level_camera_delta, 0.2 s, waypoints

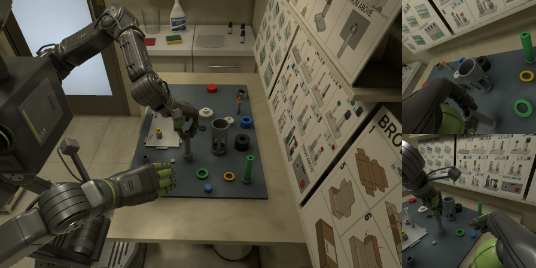R -136 493 400, -6 76 64, 95 -16 27, 96, tips 15 -12 123, 21 106 124, 4 106 125, -13 107 122, -28 104 102. L -46 548 608, -1 100 0, -78 -1 -63, 11, tips 15 -33 124, 24 -58 126, 6 -61 125, -9 -40 61, -21 -39 56. Base. Camera 674, 0 67 74, 100 0 0

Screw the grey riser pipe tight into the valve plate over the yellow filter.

R500500500500500500500t500500500 L448460548501481499489t502488496i499507498m500506498r500500496l500499497 B500500500
